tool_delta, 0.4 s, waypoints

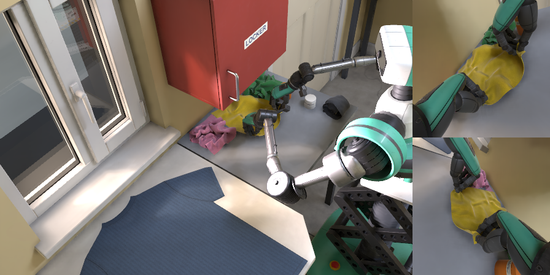R 198 1370 1410, 0 100 1, -100 0 7, 0, tips 17 43 123, 22 58 126, 3 55 125, -12 50 122, -27 52 109. L 86 1377 1286, 0 100 1, 44 1 -90, 0, tips 14 -47 123, 22 -48 125, 3 -51 126, -13 -47 122, -27 -49 110. Base. Camera 2169, -7 73 68, 100 9 0

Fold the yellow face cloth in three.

R505490500500500501500t504535478i497475488m501488494r500500500l500500500 L503512498499501502501t508462474i496524487m502514492r500499500l500499500 B500500500
